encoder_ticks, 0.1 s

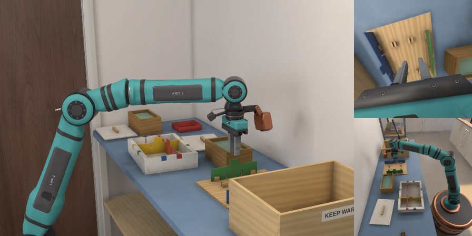R joints 8 17 72 1 91 -26, 824 -108 142, 0 1 -100, -31 95 1, 27. Base. Camera 521 -1769 703, 6 97 -25, 100 -7 -3
2142,2245,2863,2055,3083,1749,27,0,0,2048

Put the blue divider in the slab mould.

2185,2312,2769,2050,3109,1701,27,0,0,2048
